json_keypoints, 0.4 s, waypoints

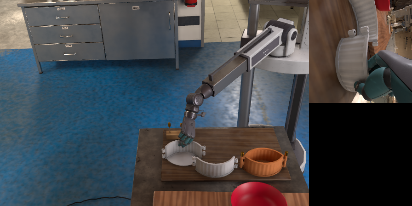R 818 -378 902, 26 -49 -83, 85 52 -4, 0, tips 14 42 121, 23 59 121, 5 55 123, -7 29 64, -17 31 57. Base. Camera 2151 25 2121, -76 -31 -57, -33 94 -6
{"arm": {"points": [787.3, -318.5, 1001.5, 809.9, -382.9, 902.3, 826.9, -372.5, 901.4], "thumb": [14.4, 42.4, 121.4], "index": [22.7, 58.5, 121.4], "middle": [4.6, 55.3, 122.7], "ring": [-7.5, 29.1, 64.0], "little": [-17.0, 31.2, 56.8]}, "base": [0.0, 0.0, 0.000]}

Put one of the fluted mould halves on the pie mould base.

{"arm": {"points": [791.4, -317.7, 1002.2, 814.5, -381.0, 902.4, 831.4, -370.4, 901.6], "thumb": [14.1, 58.6, 114.1], "index": [22.0, 53.0, 119.7], "middle": [5.5, 44.2, 117.2], "ring": [-7.7, 29.4, 62.7], "little": [-16.4, 31.0, 58.0]}, "base": [0.0, 0.1, 0.000]}
